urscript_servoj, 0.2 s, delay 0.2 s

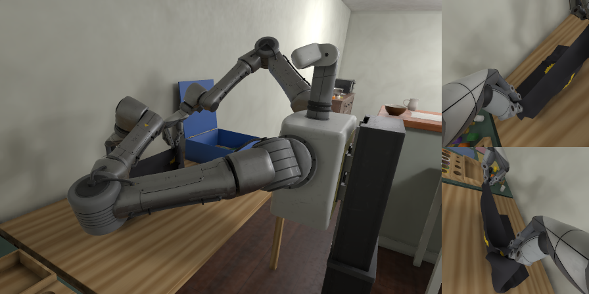R joints 126 53 -129 117 88 -20 43, 630 -93 1043, -5 -6 -100, 71 70 -7, 0, tips 17 43 134, 27 54 136, 5 53 135, -11 52 132. L joints 58 55 -42 122 59 -90 54, 630 186 1025, -9 2 -100, -97 24 9, 0, tips 17 -41 134, 26 -52 135, 5 -51 135, -11 -51 132. Torso joints 692. Base. Camera -94 855 1426, 44 -84 -31, -87 -49 7
servoj([2.1929, 0.9330, -2.2510, 2.0488, 1.5405, -0.3466, 0.7535]) # right
rq_move(255) # right
set_thumb([0.017, 0.043, 0.134]) # right
set_index([0.027, 0.054, 0.136]) # right
set_middle([0.005, 0.053, 0.135]) # right
set_ring([-0.011, 0.052, 0.132]) # right
servoj([1.0074, 0.9602, -0.7392, 2.1293, 1.0275, -1.5778, 0.9497]) # left
rq_move(255) # left
set_thumb([0.017, -0.041, 0.134]) # left
set_index([0.026, -0.052, 0.135]) # left
set_middle([0.005, -0.051, 0.135]) # left
set_ring([-0.011, -0.051, 0.132]) # left
set_torso([0.692])
set_base([0.000, 0.000, 0.0000])

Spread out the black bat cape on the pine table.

servoj([2.0617, 0.9804, -2.1689, 2.1461, 1.2570, -0.4229, 0.9439]) # right
set_thumb([0.023, 0.086, 0.110]) # right
set_index([0.018, 0.028, 0.122]) # right
set_middle([0.005, 0.041, 0.128]) # right
set_ring([-0.011, 0.051, 0.132]) # right
servoj([0.9169, 0.9909, -0.7474, 2.2240, 1.0024, -1.5681, 0.9895]) # left
set_thumb([0.023, -0.084, 0.111]) # left
set_index([0.018, -0.029, 0.122]) # left
set_middle([0.005, -0.038, 0.127]) # left
